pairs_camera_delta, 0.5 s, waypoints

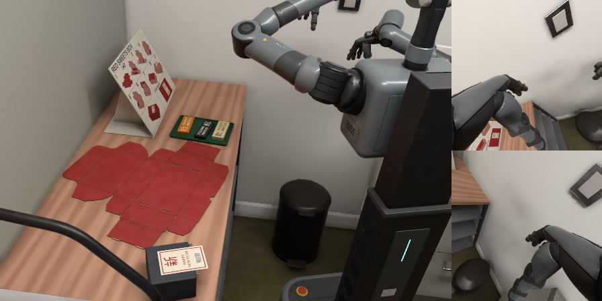R 526 -345 1780, -6 83 56, -32 -54 78, 96, tips 17 -13 122, 29 106 123, 6 107 125, -18 107 121. L 300 -471 1654, -6 82 56, 18 56 -81, 96, tips 17 13 122, 29 -106 123, 6 -107 125, -18 -107 121. Base. Camera 931, 6 -82 -56

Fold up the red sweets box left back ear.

R: position x=+0 y=+0 z=-1 | L: position x=-1 y=+0 z=-1 rotation rx=+0.0 ry=+0.0 rz=+0.0 | base forward=+0 left=+0 turn_left=+16.0
